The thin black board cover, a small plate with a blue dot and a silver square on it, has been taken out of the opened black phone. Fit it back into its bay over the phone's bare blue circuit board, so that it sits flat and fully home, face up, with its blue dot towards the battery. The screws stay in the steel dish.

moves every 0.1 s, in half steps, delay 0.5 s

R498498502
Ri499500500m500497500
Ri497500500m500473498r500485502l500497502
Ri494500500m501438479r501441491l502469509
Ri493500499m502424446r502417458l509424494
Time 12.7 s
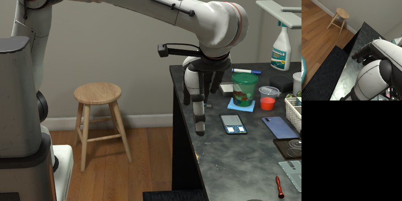C524 R529614483500600500493500600137t521485675i530648677m506649678r482650673l460647646e440536487

Rm503446440r503431425l510415454
Rm502478458r502470436l506447436
Rr501495467l501486452
Rm500499491r501500492l500500482
R498500502i500501500m500500494r501500497l501502492
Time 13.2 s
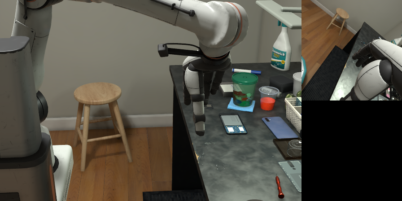C524 R529614484500600501493500600126t521485675i527648677m506615673r482625674l461637651e440536487

R501504516t500506501i500496500
R504510540t500511501i500490500
R508516567498502502500t500513501i500488500
R511520589t500513500i500489500
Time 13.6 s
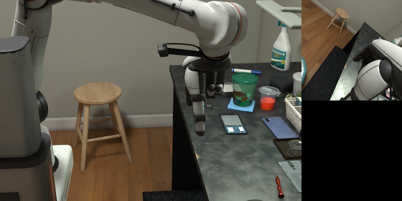C524 R529614484500600501493499600097t521484675i522643678m509562612r485557597l469554593e440536487

R513524601500500502500t500512500i500488500
R515526603t500512500i500489500
R515528603502502500500t500513500i500489500
R514526605502504500500t500512500i500488495
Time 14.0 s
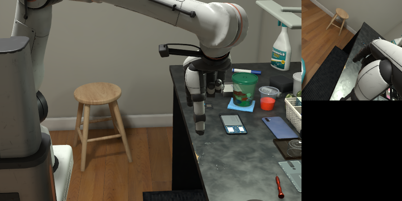C524 R529615487500600501493499600088t522491676i522637678m509562606r486557594l470556585e440536488

R515526603502502500500t500510499i499489489
R515528603502502500500t500509493
R515528603502502500500t500510486i500496491
R515528601t500507486i501496491
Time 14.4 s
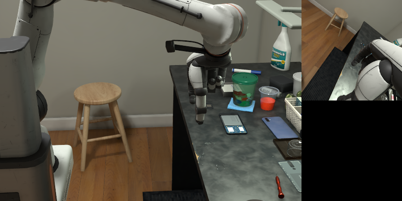C524 R532620507497600499494501600064t522507677i522622678m509562606r486557594l470556585e441536493

R515530601502502500500
R515530603t502510492i502491493
R515530603504502500500t502504495i501498496
R515530601t500499498i499502501
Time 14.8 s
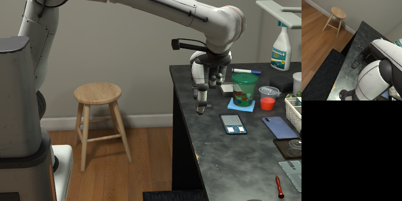C524 R535627530495600499496501600042t522521675i521607668m509562606r486557594l470556585e445537498

R515532599502502500500i499505503
R515532601
R515532601504502500500
R515534599
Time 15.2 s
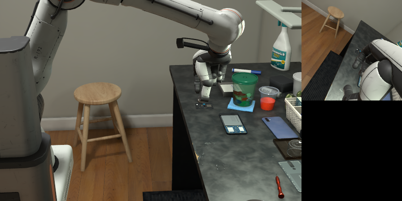C524 R539633552493600498496501600030t523531660i523601659m509562606r486557594l470556585e452540504

R517536597502502498500
R515538599502502500500
R515540599502502500500
R515544597502504500500
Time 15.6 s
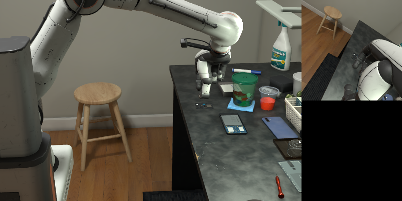C524 R541640571491600498497501600031t523530658i523603659m509562606r486557594l470556585e460545512

R515546593
R515550591504502500500
R514550577
R511546555504502500500
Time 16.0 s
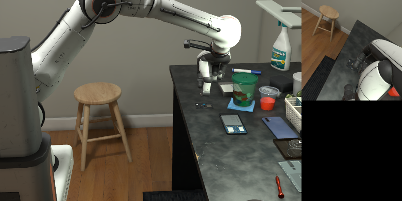C524 R545648595489599499498501600032t522530658i523603660m509562606r486557594l470556585e468554522

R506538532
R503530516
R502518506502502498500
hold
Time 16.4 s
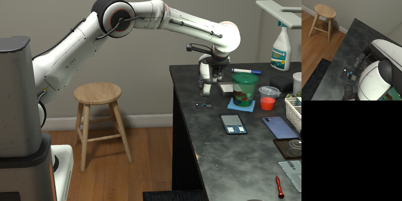C524 R548659616487599498500502600032t522530658i523603660m509562606r486557594l470556585e476567533

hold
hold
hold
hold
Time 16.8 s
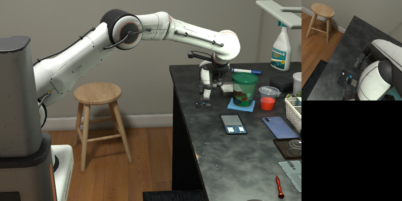C524 R549668624486599499500501600032t522530658i523603660m509562606r486557594l470556585e479576538

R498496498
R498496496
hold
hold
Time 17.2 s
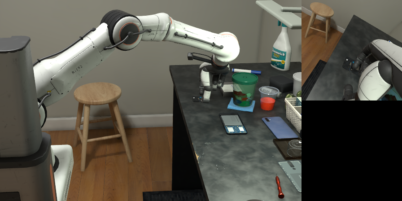C524 R550669625486599500501500600032t522530658i523603660m509562606r486557594l470556585e479576539

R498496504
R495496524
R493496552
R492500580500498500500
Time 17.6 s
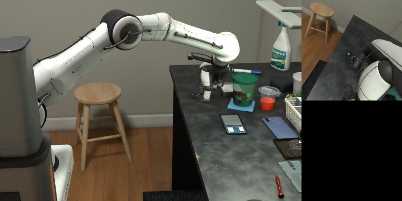C524 R550668625486599500501500600032t522530658i523603660m509562606r486557594l470556585e479576538

R491506596
R491510586
R493508562
R496502532
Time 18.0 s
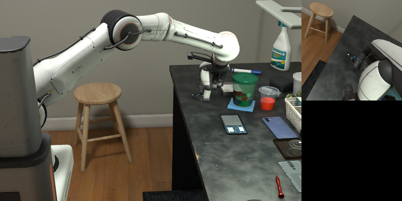C524 R550668625486599500501500600032t522530658i523603660m509562606r486557594l470556585e479577539

hold
hold
hold
R496508496500498500500
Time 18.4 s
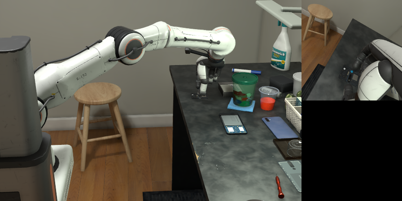C524 R548670644486599499500501600032t522530658i523603660m509562606r486557594l470556585e481593549

R494518492
R496524494
R498520496
R498520498
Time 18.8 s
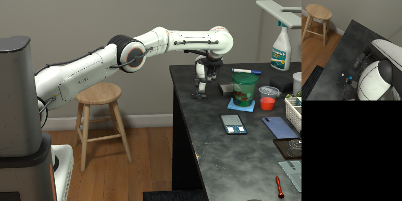C524 R547670649486599500500501600032t522530658i523603660m509562606r486557594l470556585e481598551

R498516498
R498508498
Rt498500501
hold
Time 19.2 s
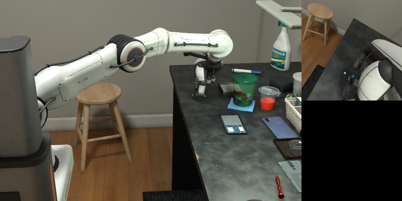C524 R547673648486599499499501600032t522530658i523603660m509562606r486557594l470556585e481598551

hold
Rt501506497i501495497
hold
hold
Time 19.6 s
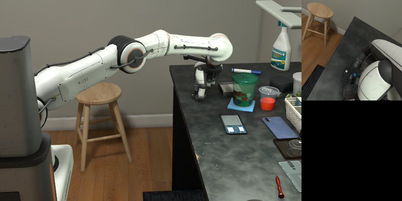C524 R547676648486599500499500600031t523530657i523603659m509562606r486557594l470556585e481598551

Rt500499501i500501500m500500499l500500499
Rt500502501i500498500m500500497r500500497l500500497
Rm500499495r500500496l501500496
R498502500t501503498i501496498m500500495r500500496l501501496
Rm500500495r500500496l501501496
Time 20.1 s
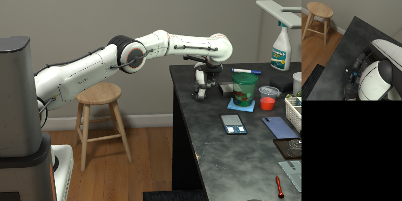C524 R547677648486599499499501600027t523533655i523600657m509562606r486557594l470556585e481599551

Rt500504498m500500495r500500496l501501496
Ri500497499m500500496r499500496l500501497
Rm500500496r499501496l500501497
R498496498m501501496r500501497l500501497
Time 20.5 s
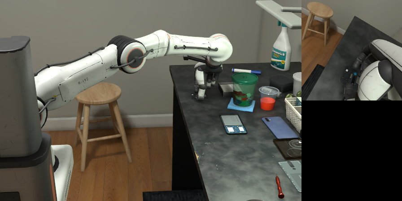C524 R547677648486599499499501600027t523533656i523600657m509561602r486557591l470556582e481599551

R498490498
R498482498m500501497r500502498l500501498
R498476498
R498478498
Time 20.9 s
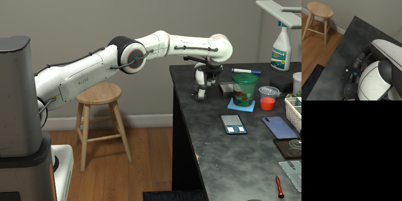C524 R547677648486599499499501600028t523532655i524600656m509562596r486557586l470557577e481599551

R498480498r499501499
R498484500
hold
R498496498
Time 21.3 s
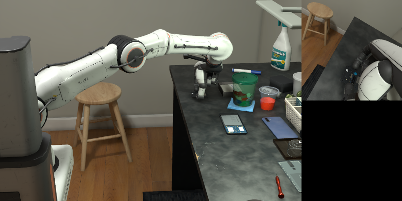C524 R547675648486599499499501600028t523532655i523600656m509563592r486559583l469559574e481598551

hold
hold
R495486480
R490474457
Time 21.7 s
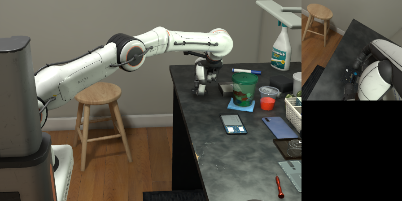C524 R547672648486599499499500600028t523532655i523600656m509563591r486560582l469559574e481597551

R490464431502498500500
R491470413
R495476404500498500500
R497480404
R499486400498498502500
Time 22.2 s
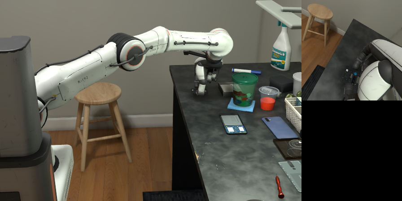C524 R547671647486599499499501600028t523532655i523600656m509563591r485560582l469559574e481594550

R505488400
R511492402498498502500
R515494405
R523496403498498502500
